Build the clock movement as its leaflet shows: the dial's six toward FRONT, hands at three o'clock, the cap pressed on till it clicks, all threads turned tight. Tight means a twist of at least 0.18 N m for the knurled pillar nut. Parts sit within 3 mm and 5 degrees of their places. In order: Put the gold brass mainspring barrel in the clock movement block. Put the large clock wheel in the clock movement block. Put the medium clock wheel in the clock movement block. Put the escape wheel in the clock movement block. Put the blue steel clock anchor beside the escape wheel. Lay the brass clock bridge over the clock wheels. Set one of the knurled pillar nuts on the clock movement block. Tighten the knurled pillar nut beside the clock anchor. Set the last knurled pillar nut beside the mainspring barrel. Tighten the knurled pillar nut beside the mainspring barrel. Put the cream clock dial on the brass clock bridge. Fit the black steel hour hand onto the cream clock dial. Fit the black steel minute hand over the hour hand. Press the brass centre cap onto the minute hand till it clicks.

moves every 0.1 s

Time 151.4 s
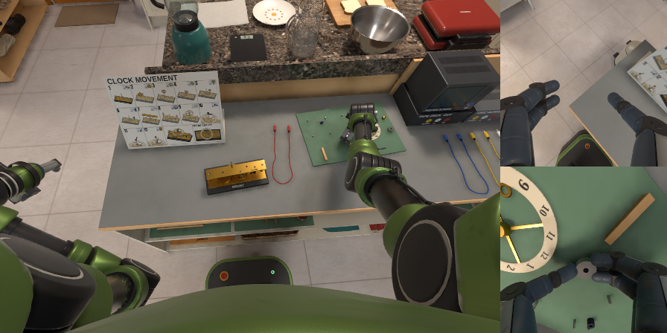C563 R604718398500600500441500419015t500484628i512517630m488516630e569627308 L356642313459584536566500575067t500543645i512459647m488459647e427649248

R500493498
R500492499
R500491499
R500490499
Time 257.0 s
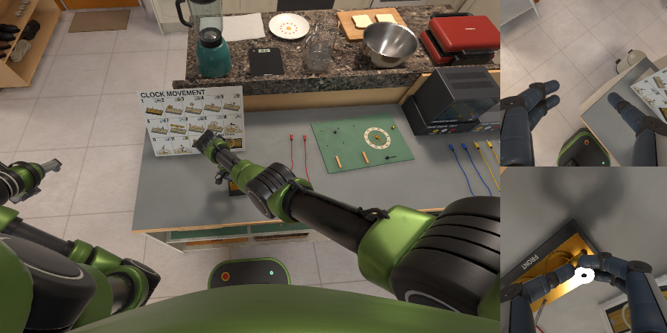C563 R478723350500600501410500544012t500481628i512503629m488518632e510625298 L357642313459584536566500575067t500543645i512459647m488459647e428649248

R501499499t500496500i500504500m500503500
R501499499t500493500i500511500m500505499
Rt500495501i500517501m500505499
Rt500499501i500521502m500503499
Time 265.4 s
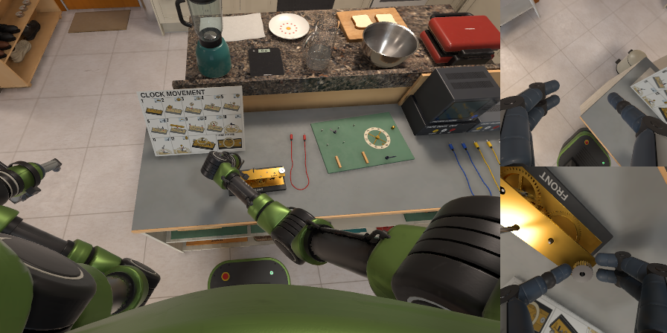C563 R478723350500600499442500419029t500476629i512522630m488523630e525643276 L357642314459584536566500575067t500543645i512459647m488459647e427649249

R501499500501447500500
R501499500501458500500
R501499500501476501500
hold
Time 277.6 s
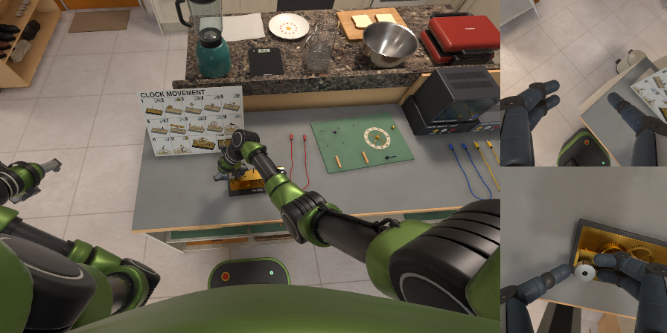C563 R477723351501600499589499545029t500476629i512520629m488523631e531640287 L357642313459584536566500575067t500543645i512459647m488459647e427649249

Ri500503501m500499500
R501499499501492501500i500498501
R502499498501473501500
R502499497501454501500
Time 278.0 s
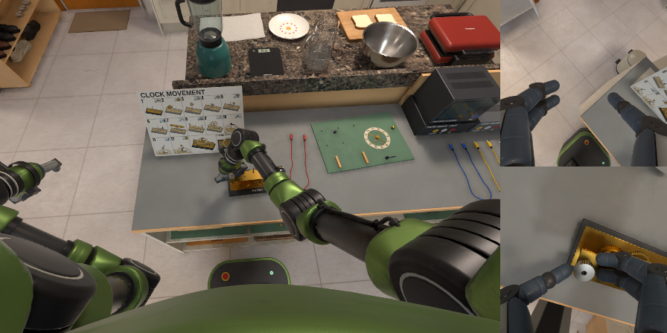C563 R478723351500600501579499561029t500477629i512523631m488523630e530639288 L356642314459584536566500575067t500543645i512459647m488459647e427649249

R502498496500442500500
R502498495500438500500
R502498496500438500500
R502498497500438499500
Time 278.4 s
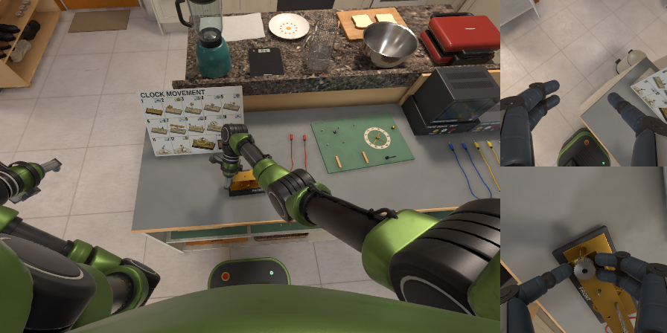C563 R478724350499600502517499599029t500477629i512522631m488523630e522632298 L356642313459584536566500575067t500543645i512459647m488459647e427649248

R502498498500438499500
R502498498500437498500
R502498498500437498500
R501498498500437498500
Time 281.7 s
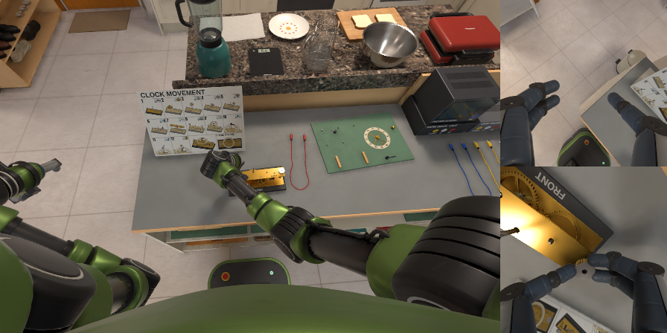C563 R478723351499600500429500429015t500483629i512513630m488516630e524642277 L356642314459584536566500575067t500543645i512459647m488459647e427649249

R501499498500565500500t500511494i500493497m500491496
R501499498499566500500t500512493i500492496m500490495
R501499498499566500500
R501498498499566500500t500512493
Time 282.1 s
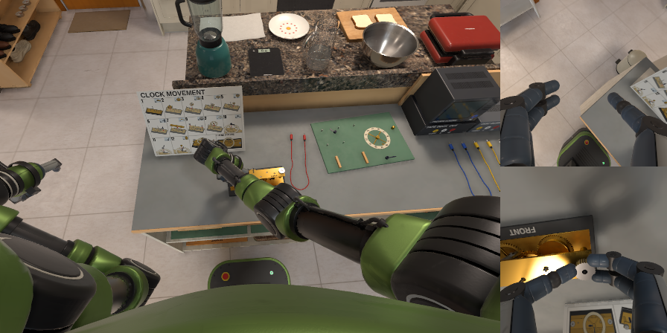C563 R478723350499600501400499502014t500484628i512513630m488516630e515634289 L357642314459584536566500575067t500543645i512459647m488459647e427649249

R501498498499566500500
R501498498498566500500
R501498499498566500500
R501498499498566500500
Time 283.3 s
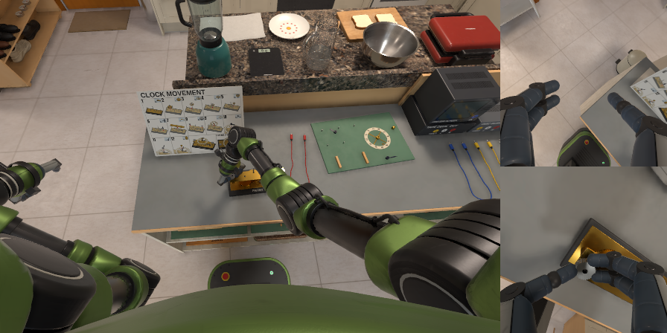C563 R478723350501600500577499564013t500484628i512513630m488516630e528637291 L357642313459584536566500575067t500543645i512459647m488459647e427649248

R502498499500566502500
R502498499501566502500
R502498498501558502500
R501498498501537502500
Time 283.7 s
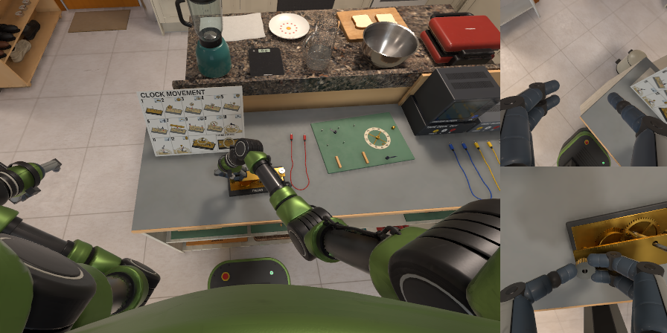C563 R478723351500600500600500495013t500484628i512513630m488515630e535644277 L357642313459584536566500575067t500543645i512459647m488459647e427649248

hold
hold
hold
Ri500491495
R501499499500500500500
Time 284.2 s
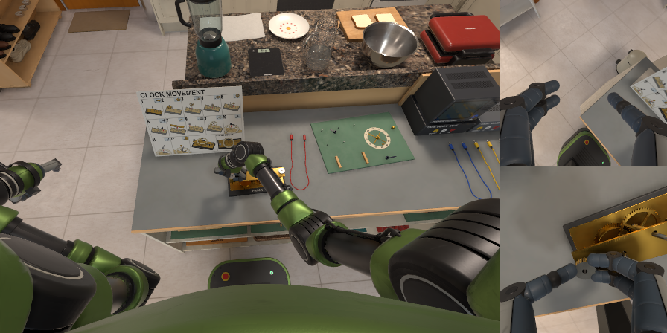C563 R477723350499600500599501487013t500484628i512513630m488515630e536645275 L356642313459584536566500575067t500543645i512459647m488459647e427649248

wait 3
Rt500508496i500494497m500493497
Rt500502499i500498499m500498499
Rt500499500i500501500m500501500
Rt500498500i500502500m500502500
Rt500497500i500503500m500503500
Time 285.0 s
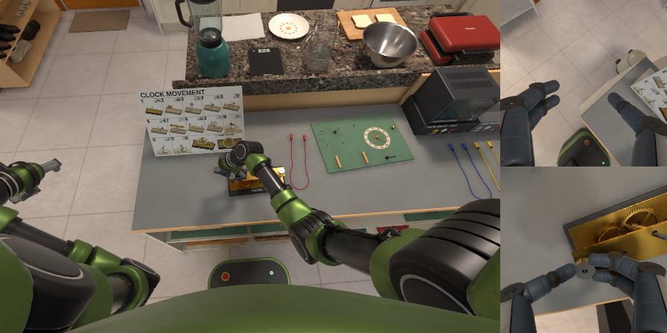C563 R477723351499600499599501486017t500482629i512515630m488517630e536645276 L356642313459584536566500575067t500543645i512459647m488459647e427649249

Rt500496500i500505500m500504500
Rt500495500i500508500m500505500
Rt500497500i500508500
Ri500504500m500502500
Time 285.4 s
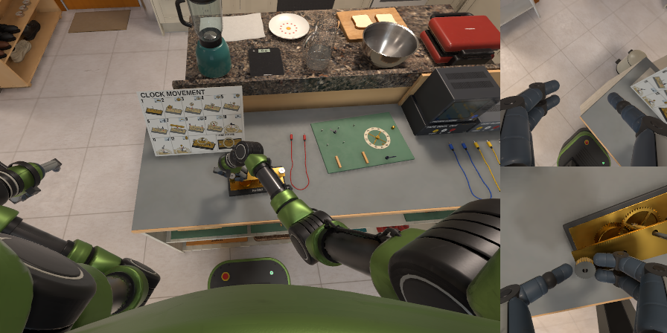C563 R477723351499600499599501487027t500477629i512522630m488522630e536645276 L356642314459584536566500575067t500543645i512459647m488459647e427649249

hold
R501499499501495500500i500499500
R501499498501476500500
R502499498501456499500
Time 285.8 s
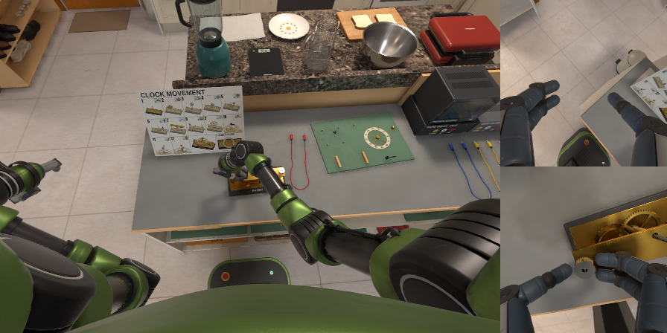C563 R478723351500600500600500496028t500477629i512523630m488522630e535645277 L356642314459584536566500575067t500543645i512459647m488459647e427649249

R501499498501443500500
R501499499500438500500
R501499499500437500500
R501498499499436500500
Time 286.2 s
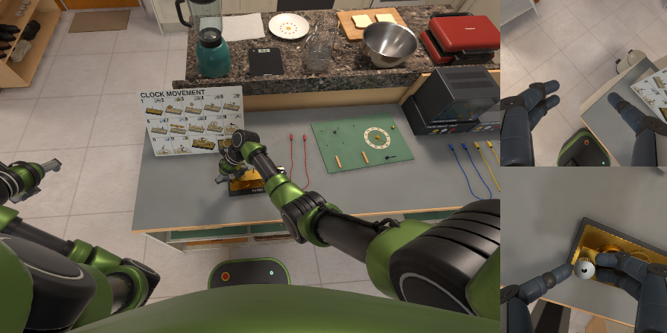C563 R478724350500600501583499556028t500477629i512522630m488522630e530639288 L356642314459584536566500575067t500543645i512459647m488459647e427649249

R501498498499436499500
R501498498499436499500
R501498498500437499500
R502498498500437499500
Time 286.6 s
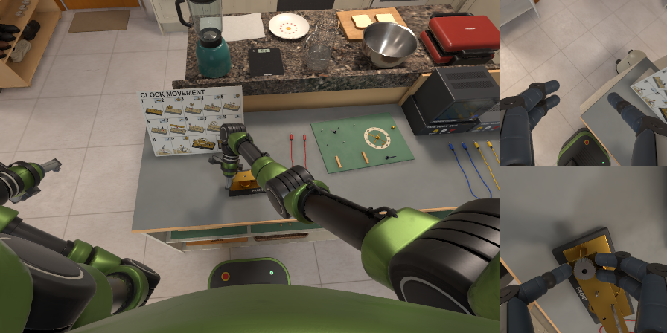C563 R478724350499600501510499599028t500477629i512522630m488522630e520629300 L356642313459584536566500575067t500543645i512459647m488459647e427649248

R502498498500437499500
R502498498500436499500
R502498498500436499500
R502498498501436498500
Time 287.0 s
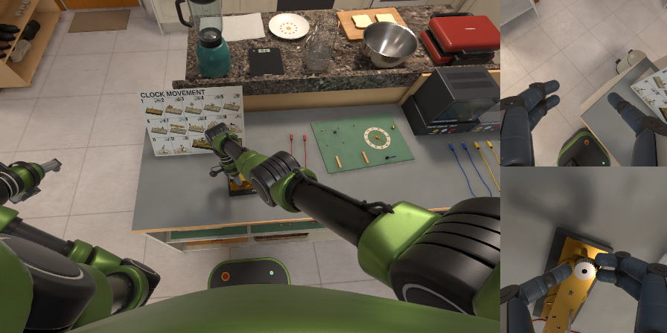C563 R478724350498600500437499578028t500477629i512522630m488522630e511622304 L357642313459584536566500575067t500543645i512459647m488459647e428649248

R503498499501436498500
R502498499501436499500
R502499499501437499500
R502499499502437499500
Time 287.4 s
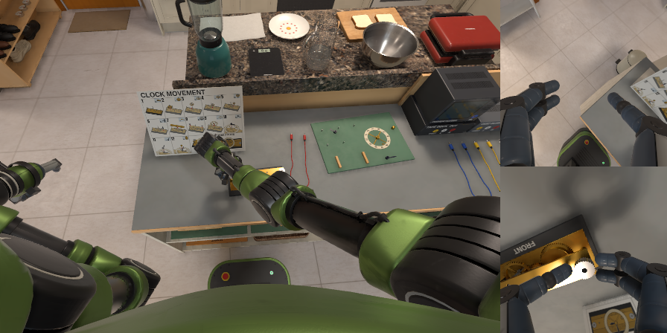C563 R478723351499600500402499520028t500477629i512522630m488522630e513630293 L357642313459584536566500575067t500543645i512459647m488459647e428649249

R502499500502437500500
R501499499502436500500
R501500500501436500500
R501500499502436500500
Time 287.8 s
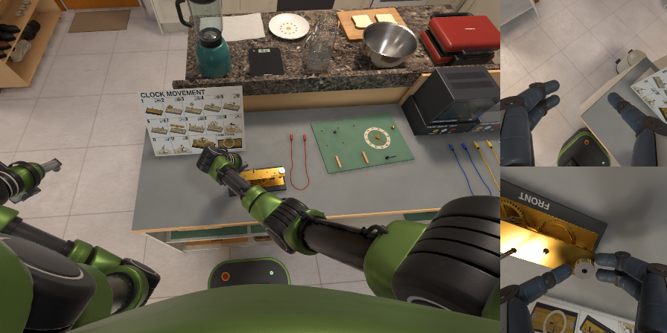C563 R478723351499600499422499437028t500477629i512522630m488522630e522640280 L357642314459584536566500575067t500543645i512459647m488459647e427649249

R500499500502436500500
R500499500502441500500
R500499500502461501500
R501499500502481501500
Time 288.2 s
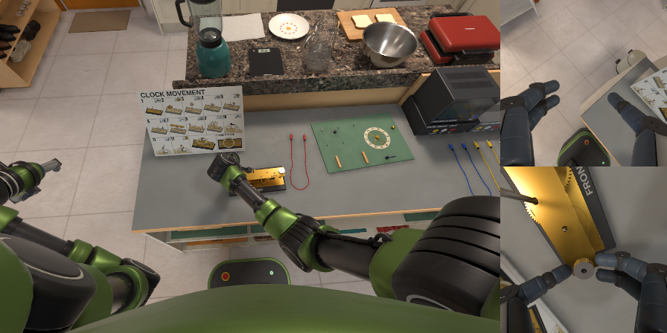C563 R478723351500600500480500402028t500477629i512522630m488522630e530645272 L356642314459584536566500575067t500543645i512459647m488459647e427649249

hold
hold
hold
Rt500504500i500495500m500495500
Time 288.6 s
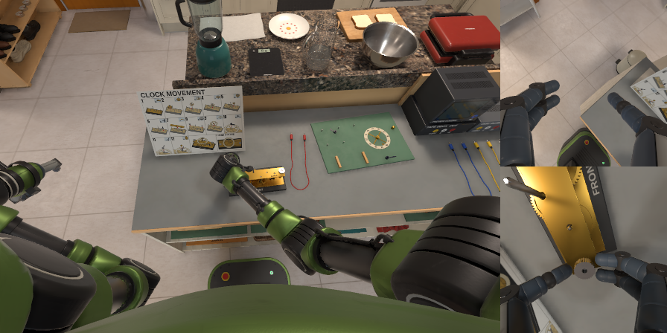C563 R478723351500600501485501401028t500477629i512522630m488522630e532646270 L356642314459584536566500575067t500543645i512459647m488459647e427649249

hold
Rt500504500
Rt500504500i500495500m500495500
Rt500504500i500495500m500495500
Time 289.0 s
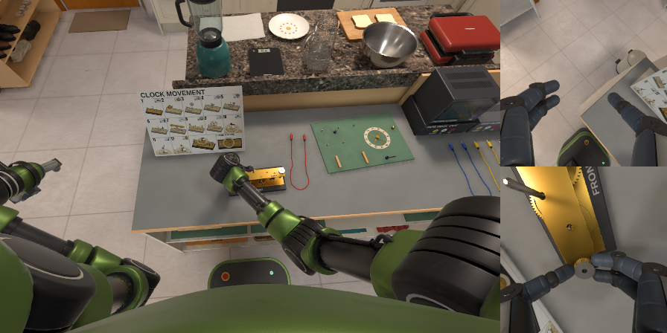C563 R478723351500600501485501401020t500481629i512518630m488518630e532646270 L356642314459584536566500575067t500543645i512459647m488459647e427649249

Rt500499500m500501500
Ri500495500m500501500
Rt500504498i500498499m500497498
Rt500510495i500496497m500492497
Rt500509496m500493497
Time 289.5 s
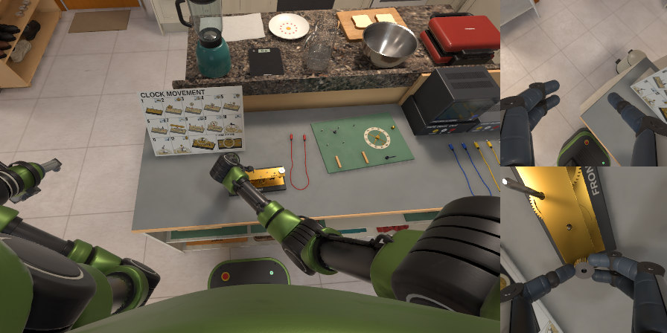C563 R478723351499600501485501401016t500482629i512514630m488516630e532646271 L356642314459584536566500575067t500543645i512459647m488459647e427649249

R501499499500505500500t500507497m500495498
R501499498499524500500t500507497i500495498m500494498
R501499498499545500500t500509495i500494497m500493497
R501499498500559500500
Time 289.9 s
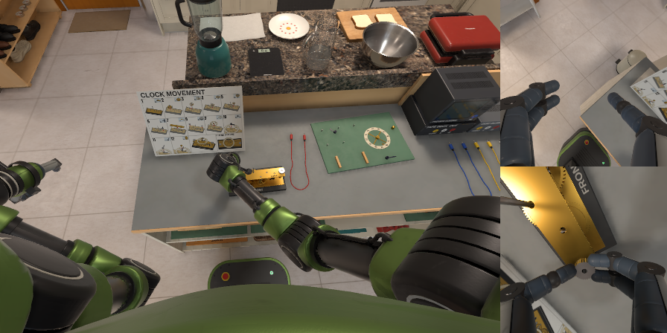C563 R478723351499600500461499408014t500483629i512513630m488515630e528644273 L356642314459584536566500575067t500543645i512459647m488459647e427649249

R501499498500564500500t500511494i500493496m500492496
R501499498500565500500t500512494i500492496m500491496
R501499498500566499500t500512493
R501499498499566499500i500492496m500491496
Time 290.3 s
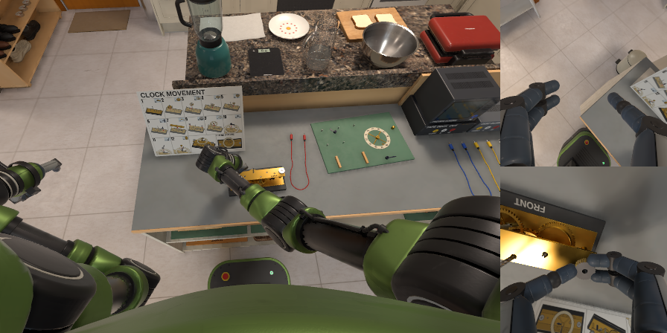C563 R478723351498600501407499463013t500484628i512513630m488515630e518637284 L356642314459584536566500575067t500543645i512459647m488459647e427649249

R501499498499565499500
R500498498499565500500
R500498498499565500500
R500498498498566500500
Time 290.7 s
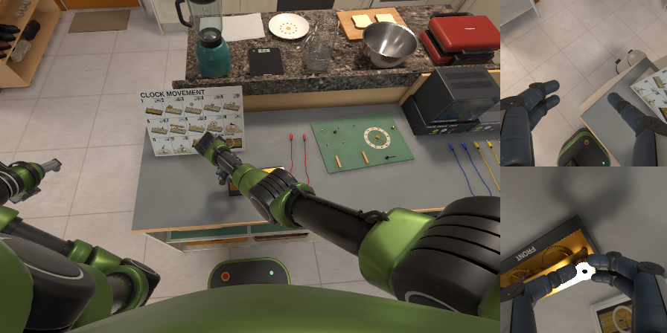C563 R478724350499600501408499540013t500484628i512513629m488515630e511627298 L356642314459584536566500575067t500543645i512459647m488459647e427649249

R500498498498566500500
R500498498498566500500
R500498499499566500500
R501498499499566501500
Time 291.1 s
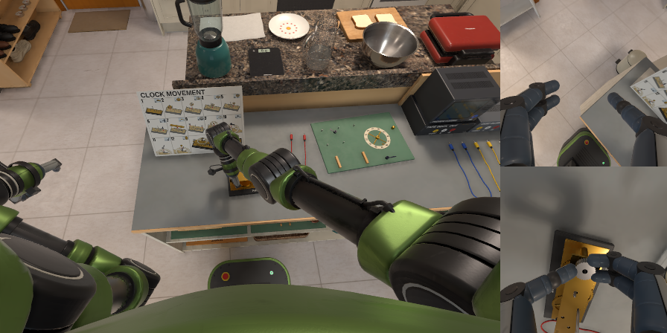C563 R478724350500600501465500594013t500484628i512513629m488515630e513622305 L357642313459584536566500575067t500543645i512459647m488459647e427649248

R501498499499563501500
R501498499499553501500
R501498499499543501500
R501498499500536501500
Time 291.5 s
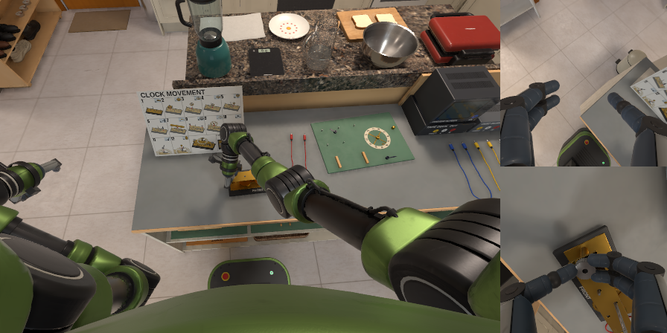C563 R478723350501600500531500595013t500484628i512513630m488515630e522631299 L357642313459584536566500575067t500543645i512459647m488459647e427649248

R501498499500533501500
R501498499500532501500t500509495i500493496m500492496
R501498499500532501500t500510494i500492495m500491495
R501498499500533501500t500511494m500490495
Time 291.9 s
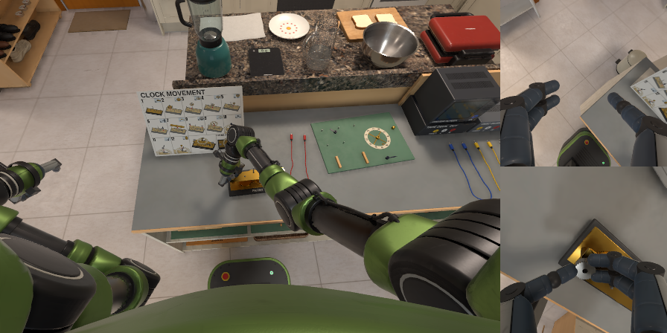C563 R478723350500600500562500578013t500484628i512513630m488515630e527637292 L357642313459584536566500575067t500543645i512459647m488459647e427649248

R501498499500533501500i500491495
R501498499500533501500
R501498499501532501500
R501498499501532501500
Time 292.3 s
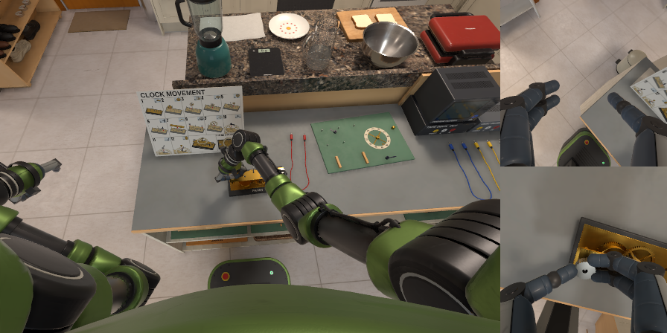C563 R478723350500600499590500543013t500484628i512513630m488515630e532641285 L357642313459584536566500575067t500543645i512459647m488459647e427649248

R501498498501532501500
R501498499500532501500
R501498499500532501500
R501498499500532500500
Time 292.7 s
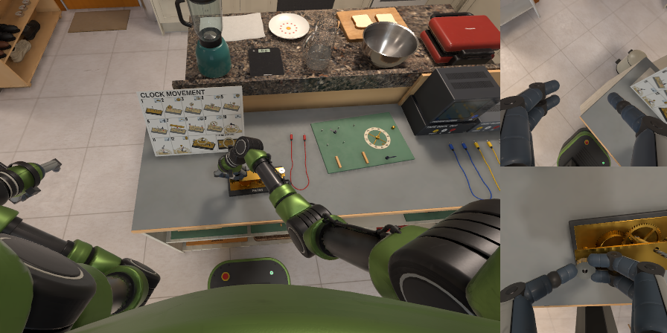C563 R477723350499600499599501510013t500484628i512513630m488515630e535644278 L356642313459584536566500575067t500543645i512459647m488459647e427649248

R501498498501533500500
R501498498501533500500
R501498498501532501500
R501498498501532501500
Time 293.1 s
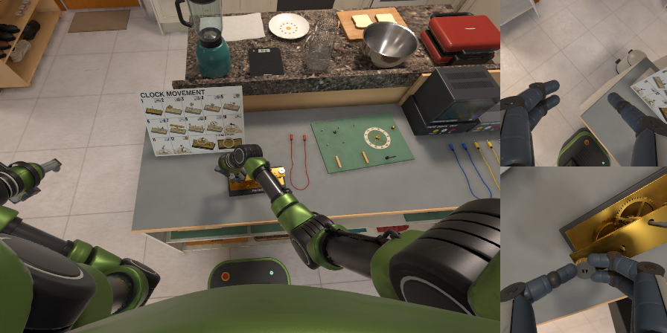C563 R478723351499600499594500466013t500484628i512513630m488515630e537646272 L356642313459584536566500575067t500543645i512459647m488459647e427649248

R501498498501532500500
R501498498501532500500
R501498499501530500500
R501498499501520501500
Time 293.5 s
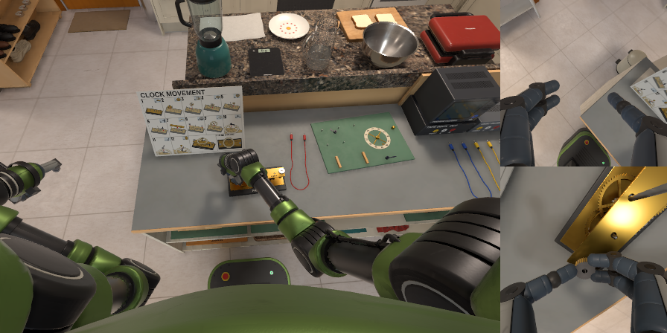C563 R478724351499600500574500433013t500484628i512513630m488515630e537647269 L356642313459584536566500575067t500543645i512459647m488459647e427649248

hold
R500498498501503500500
hold
hold
